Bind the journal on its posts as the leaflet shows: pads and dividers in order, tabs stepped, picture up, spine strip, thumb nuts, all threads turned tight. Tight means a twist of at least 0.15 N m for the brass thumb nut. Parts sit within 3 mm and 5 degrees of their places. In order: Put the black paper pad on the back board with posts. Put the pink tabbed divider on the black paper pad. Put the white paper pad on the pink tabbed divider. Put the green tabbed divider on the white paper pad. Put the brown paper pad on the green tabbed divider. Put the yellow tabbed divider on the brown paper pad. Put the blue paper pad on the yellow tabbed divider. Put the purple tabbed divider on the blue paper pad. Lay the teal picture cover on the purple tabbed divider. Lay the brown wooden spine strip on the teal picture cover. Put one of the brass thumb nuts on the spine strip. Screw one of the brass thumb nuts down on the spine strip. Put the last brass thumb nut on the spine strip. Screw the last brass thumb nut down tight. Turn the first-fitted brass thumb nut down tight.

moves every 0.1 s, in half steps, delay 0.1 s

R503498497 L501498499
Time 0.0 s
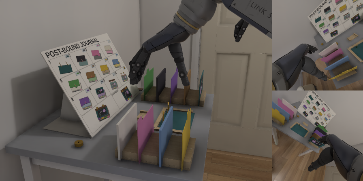C520 R599536466500600500406500533096t515488623i521606624m504606625r487607622l472604602e663544432 L512547396500600500594500467096t515512623i521394624m504394625r487393622l472396602e582536337

L500498497
L497496494501500501500
R500498497 L491492490504502504500
L484486488504502507500e488500484
L477480483505502509500e481498477
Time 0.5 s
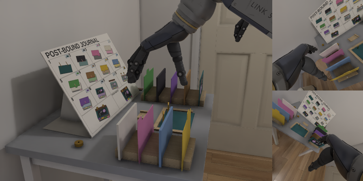C520 R599536466500600500406500533096t515488623i521606624m504606625r487607622l472604602e663544432 L511546395498600501594502466096t515512623i521394624m504394625r487393622l472396602e581536336

L473474479508504512500e483500472
L471472475508506514500e483502467
L469470472506508516500e482502460
L469466469508508517500e482500457
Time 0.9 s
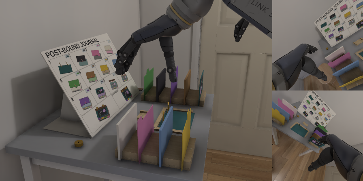C520 R599536466500600500406500533096t515488623i521606624m504606625r487607622l472604602e663544433 L504540391488599506592513463096t515512623i521394624m504394625r487393622l472396602e578536330

L470464465509508519500e484500450
L473466462510508520500e487502444
L476466459509510519500e491502440
L483468458509512519500e493500439
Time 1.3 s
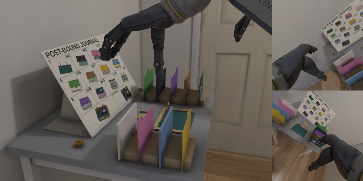C520 R599536466500600500406500533096t515488623i521606624m504606625r487607622l472604602e663544433 L497533384475596514586529459096t515512623i521394624m504394625r487393622l472396602e574537319

L490470460506512519500e497498435
L497474462505512517500e500496435
L502478463505512517500e504496434
L507484463505512514500e510496434
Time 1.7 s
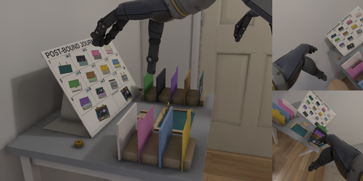C520 R599536466500600500406500533096t515488623i521606624m504606625r487607622l472604602e663544432 L494526376463591521577542453096t515512623i521394624m504394625r487393622l472396602e574536305

L513488464502514511500e514494435
L517492465504512510500e518494440
L521498467505510509500e522494441
L525500471505510506500e523494446
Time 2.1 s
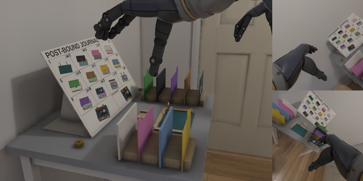C520 R599536466500600500406500533096t515488623i521606624m504606625r487607622l472604602e663544432 L497524369457586527568551447096t515512623i521394624m504394625r487393622l472396602e577535291

L525502474504510504500e525492453
L526502476504508502500e526492457
L526502478506506500500e526494463
L525504483506506500500e524496470
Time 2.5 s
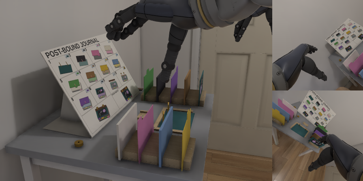C520 R599536466500600500406500533096t515488623i521606624m504606625r487607622l472604602e663544432 L502525363457584533563555445096t515512623i521394624m504394625r487393622l472396602e583534280

L522504485504506502500e521496475
L517502489503504500500e516496479
L514500492504502499500e513496485
L510500493e509496489
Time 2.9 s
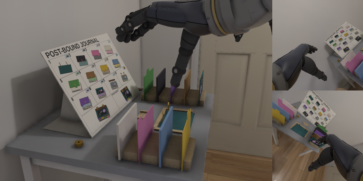C520 R599536466500600500406500533096t515488623i521606624m504606625r487607622l472604602e663544433 L506525361457582538561557445096t515512623i521394624m504394625r487393622l472396602e588534274

L507500496e503498494
Le500500497
L501500499
hold
hold
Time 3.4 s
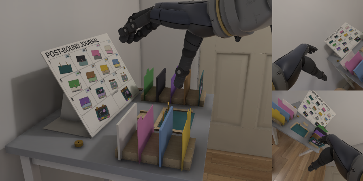C520 R599536466500600500406500533096t515488623i521606624m504606625r487607622l472604602e663544433 L507526360458582538561557445096t515512623i521394624m504394625r487393622l472396602e590533273

hold
hold
L504498499
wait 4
Li501500500r500513502l500503502
Li502500500m501500500r501546492l502524507
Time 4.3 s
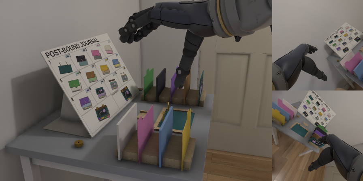C520 R599536466500600500406500533096t515488623i521606624m504606625r487607622l472604602e663544433 L507526360458582538561557445096t515512623i521394624m504394625r487393622l472396602e590533273

Li502500500m502500500r502560468l506556494
Lr502546450l507559464
Lr502518458l504534454
Lr501503478l501506469
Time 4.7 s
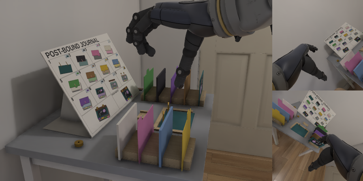C520 R599536466500600500406500533096t515488623i521606624m504606625r487607622l472604602e663544433 L507526360458582538561557445096t515512623i523395624m506394625r489457589l478454593e590533273

Ll500499488
hold
Lr500500498l500500498
Ri501500500r500487501l500497502 Ll500500498
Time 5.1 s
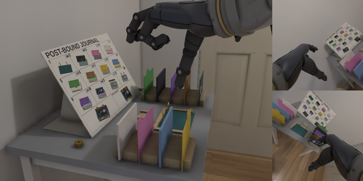C520 R599536466500600500406500533096t515488623i521606624m504606625r487607622l472604602e663544433 L507526360458582538561557445096t515512623i523394624m506394625r490460567l479461561e590533273

Ri502500500m501500500r500460494l502476507
Ri502500500m502500500r502440468l506444494
Rm502500500r503452451l507441464
Rr502479456l504466454
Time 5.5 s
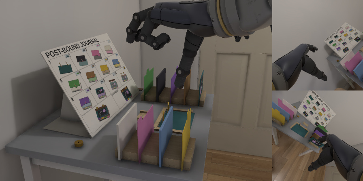C520 R599536466500600500406500533096t515488623i523605624m505606625r487561612l474572609e663544433 L507526360458582538561557445096t515512623i523394624m506394625r490460566l478461560e590533273

Rr501496477l501494469
Rl500501488
Rt500501501i500497501m500498500r500500497l501501495
R488498492501498504500t500510501i500487501m500490500
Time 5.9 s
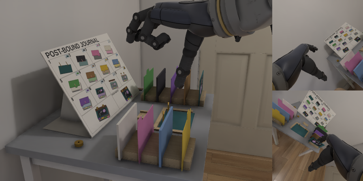C520 R599536466500600500406500533096t515488623i523606624m506606625r490540567l478539562e663544433 L507526360458582538561557445096t515512623i523394624m506394625r490460566l478461559e590533273

R464494482503496506500t500513501i500486501m500488500l500500499
R438488471504490513500t500515501i501489500m500488500 L501498499
R417484463506486521500t500513500i501490500m500488500
R406484456507482529500t500513500i500489500m500488500
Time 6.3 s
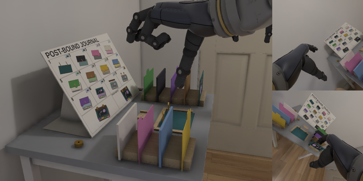C520 R590535462495600501404495529076t515501624i523591626m506594625r490540566l478539560e661544434 L507526360458582538561557445096t515512623i523394624m506394625r490460566l478461559e590533273

R401482455509478533500t500512500i500489500m500488500
R400482453507478537500t500511500i500488500m500488500
R401482455505476538500t500510500i500488500m500488500e488506484
R401484455504476537500t500509500i500494500m500489500e489500500
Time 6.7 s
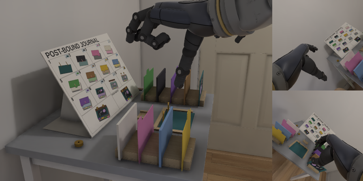C520 R567531453472596504405471513045t515517624i524576626m506578625r490540566l478539560e656546431 L507526360458582538561557445096t515512623i523394624m506394625r490460566l478461559e590533273

R401484458503480536500t500502500i500495500m500495500e484498512
R412486464500484530500t500503500m500497500
R432488470498488521500t500502499i500496499m500498499
R450490478499492514500t500501500i500499500m500499500
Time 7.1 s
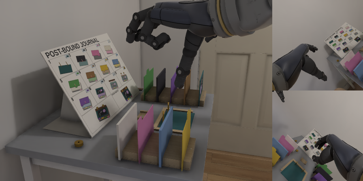C520 R545528444449586500414449498029t515524625i524568626m506568625r490540566l478539560e653545435 L507526360458582538561557445096t515512623i523394624m506394625r490460566l478461559e590534273

R464492484500496511500t500501500i500501500
R481494491i500501500
R494496497t500501500
hold
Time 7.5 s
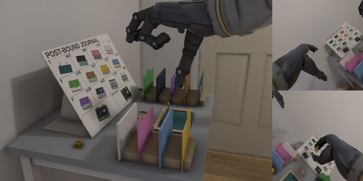C520 R536526440443582497418443495027t515525624i524567625m506567625r490540566l478539560e649544439 L507526360458582538561557445096t515512623i523394624m506394625r490460566l478461559e590533273

R503500500
hold
B500495500
B500485500
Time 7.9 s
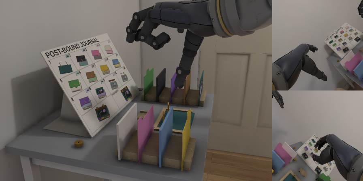C520 R536526440443582497418443495026t515526624i524567625m506567625r490540566l478539560e649544438 L507526360458582538561557445096t515512623i523394624m506394625r490460566l478461559e590533273

B500472501
B500460501
B500450501
B500443501
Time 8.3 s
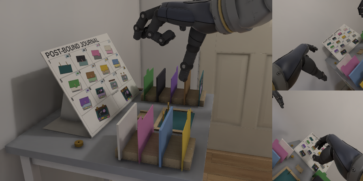C520 R540526452443582497418443495026t515526624i524567625m506567625r490540566l478539560e653544449 L511526372458582539561557445096t515512623i523394624m506394625r490460566l478461559e593534284

B500440502
B500441502
B500446502
B500452501
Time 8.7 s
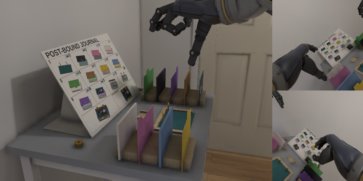C520 R549526478443582496418443495026t515526624i524567625m506567625r490540566l478539560e661544473 L520525398457582538561557445096t515512623i523394624m506394625r490460566l478461559e603533308

B500461501
B500473501
L500500492 B500487500
hold
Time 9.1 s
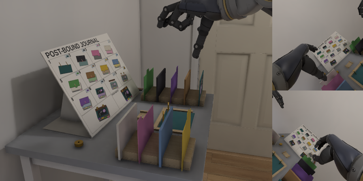C520 R553526492443582496418443495026t515526624i524567625m506567625r490540566l478539560e666544490 L526525412457582538562557445096t515512623i523394624m506394625r490460566l478461559e609533324

hold
hold
hold
hold
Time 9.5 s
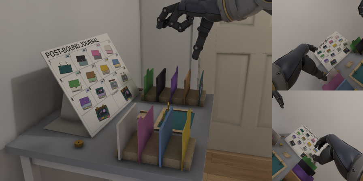C520 R553526490443582496418443494026t515526624i524567625m506567625r490540566l478539560e667544491 L525526410457582538562557446096t515512623i523394624m506394625r490460566l478461559e609533324

hold
hold
hold
hold
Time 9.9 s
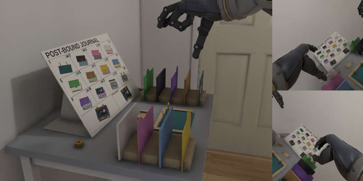C520 R553526491443582496418443495026t515526624i524567625m506567625r490540566l478539560e667544491 L525526411457582538562557446096t515512623i523394624m506394625r490460566l478461559e609534325

E510498
E535494
E564490
E582487
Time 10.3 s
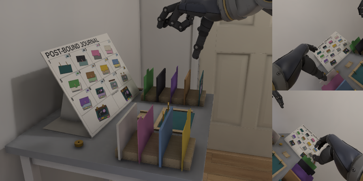C520 R553526491443582496418443495026t515526624i524567625m506567625r490540566l478539560e667544491 L525526411457582538562557446096t515512623i523394624m506394625r490460566l478461559e609534325

E579487
E554491
hold
hold
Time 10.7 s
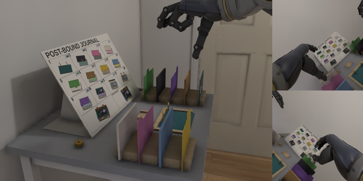C520 R553526491443582496418443495026t515526624i524567625m506567625r490540566l478539560e667544491 L525526411457582538562557446096t515512623i523394624m506394625r490460566l478461559e609534325

hold
hold
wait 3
R502506499e499508503 L502506499e498508501
R502520499e499522503 L502520499e498522501
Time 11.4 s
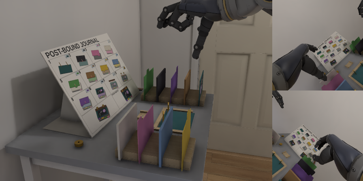C520 R553526491443582496418443495026t515526624i524567625m506567625r490540566l478539560e667544491 L525526411457582538562557446096t515512623i523394624m506394625r490460566l478461559e609533325

R502536499e500536500 L502536499e498536501
R503548501e503544495 L503546501e503542501
R503552501e504544492 L502552499e505544503
R502544499e501542497 L502544499e503542501
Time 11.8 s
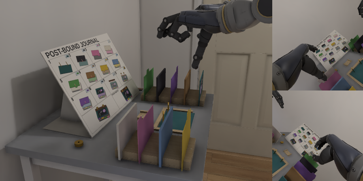C520 R553534491443582496418443495026t515526624i524567625m506567625r490540566l478539560e667551490 L525533411457582538562557446096t515512623i523394624m506394625r490460566l478461559e609541325

R504538499e499540503 L504538499e498540501
R504538499e499540503 L504540499e497540499
R502538499e499540503 L502540499e497540499
R502536499e497538505 L502536499e496538499
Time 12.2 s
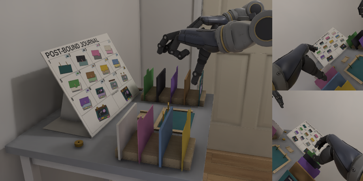C520 R553544491443582496418443495026t515526624i524567625m506567625r490540566l478539560e667560489 L525543411457582538562557446096t515512623i523394624m506394625r490460566l478461559e610550325

R502528499e496536512 L502526499e491536499
R502514499e496522512 L502512499e491522499
hold
hold
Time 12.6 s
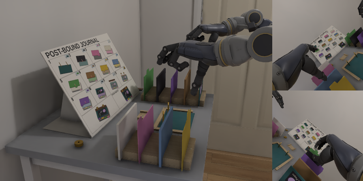C520 R553550491443582496418443495026t515526624i524567625m506567625r490540566l478539560e667567491 L525549411457582538562557446096t515512623i523394624m506394625r490460566l478461559e609557325

hold
hold
R488506508499504492500 L495502504502494493500t500498501i500504501m500502500
R472512516499510484500 L485504507503488484500t500490501i500514501m500511500
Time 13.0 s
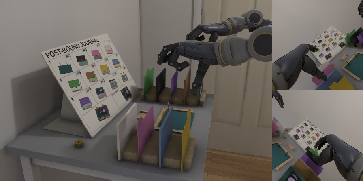C520 R553550491443582496418443495026t515526624i524567625m506567625r490540566l478539560e667567491 L525549411457582538562557446096t515512623i523394624m506394625r490460566l478461559e609557325

R455518524498516475500 L478508510502480476500t500489501i500514501m500512500
R445522531495520468500 L472508512502476470500t500487500i501511500m500512500
R440522535495522466500 L468508513504474467500t500488500i501511500m500512500
R438522536497524465500 L468510511504472467500t500487500i500511500m500512500
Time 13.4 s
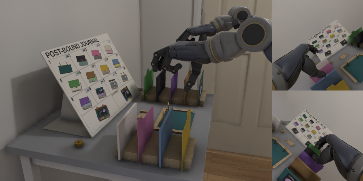C520 R544554496459591499409459505026t515526624i524567625m506567625r490540566l478539560e654560503 L521551413468588535577546456077t515500624i523410626m506407625r490460566l478461559e601557330

R438524534496524463500 L470508510504472467500t500486500i500511500m500512500
R441522533497522465500 L470508510506472466500t500488500i500512500m500512500
R450518527497520472500 L468508511504472467500t500490500i500512500m500512500
R463516521499516477500e440450503 L470508510504472469500t500491500i500506500m500507500e446462529
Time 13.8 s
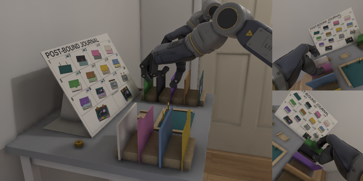C520 R531560504486599501404486523026t515526624i524567625m506567625r490540566l478539560e634546510 L514554416485593533594524476044t515483624i524425626m506422625r490460566l478461559e588551337

R474512517499510484500 L475508508504478473500t500498500i500504500m500505500
R483506512499508490500 L481506506504482480500t500497500m501504500
R493502504 L487502504501488485500i500502499m500501499
L492500503501492489500t500491498i499505498m500504498r500500498l501500499
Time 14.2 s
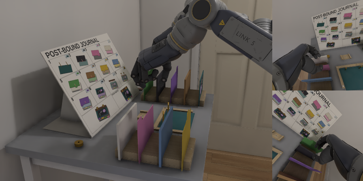C520 R525563508500600500405500532026t515526624i524567625m506567625r490540566l478539560e624538510 L508556418499594534600504494030t515477624i524433626m506431625r490460566l478461559e579545343

L496500501t500498500i500501500m500501500r499500500l501500500
L500500500500498500500t500495499i500502500m500503500r500500499l500500499
Lt500503501i500497501m500499501r500500501l500500501
L504498499500500500500
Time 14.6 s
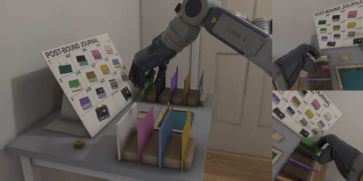C520 R524563508500600500405500532026t515526624i524567625m506567625r490540566l478539560e623538509 L507556418502594534600499498022t515471624i524435625m506434625r490460565l479461559e576543344

hold
Lt500501500
hold
R504498499
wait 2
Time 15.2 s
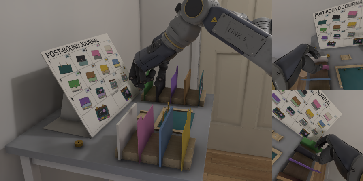C520 R524563508500600500405500532026t515526624i524567625m506567625r490540566l478539560e623538509 L507556418502594534600499498026t515474624i523433626m506433625r490460566l479461560e577543344

L502500499
hold
R503506501
R503520501
R501536502
R500550500
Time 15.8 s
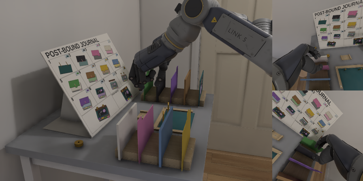C520 R525565509500600500405500532026t515526624i524567625m506567625r490540566l478539560e624539509 L507556418502594534600499498026t515474624i523433626m506433625r490460566l479461560e577543344

R500552500502500499500
R501542502
R501528502
R502522499
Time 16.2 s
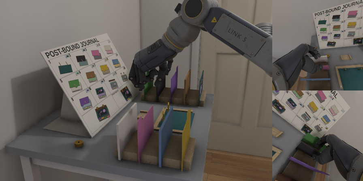C520 R524576509501600501405500532026t515526624i524567625m506567625r490540566l478539560e625542507 L507556418502594534600499498026t515474624i523433626m506433625r490460566l479461560e577543344

R502514499t500505500i500495500m500495500
hold
Rt500505500i500495500m500495500
Rt500504500i500495500m500495500
